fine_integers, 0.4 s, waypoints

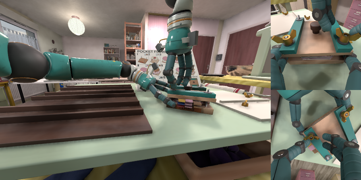R 481 -100 882, 9 -11 -99, 65 -75 14, 27, tips 0 -21 145, 12 23 146, -12 23 147. L 527 -104 823, -31 -85 -43, -93 37 -6, 117, tips 0 68 146, 12 -67 146, -12 -65 148. Base. Camera 183 9 925, 97 9 -23, 9 -100 0
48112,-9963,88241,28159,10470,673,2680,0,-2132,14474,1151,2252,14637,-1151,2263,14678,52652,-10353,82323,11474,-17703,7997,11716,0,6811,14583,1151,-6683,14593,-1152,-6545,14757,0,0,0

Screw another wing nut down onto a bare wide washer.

50645,-9094,88261,28181,10473,680,3238,0,-2632,14574,1151,2250,14703,-1151,2251,14683,52710,-10365,82079,11421,-17785,8122,10237,0,3505,14885,1152,-5425,14877,-1152,-3069,15049,6,-4,1
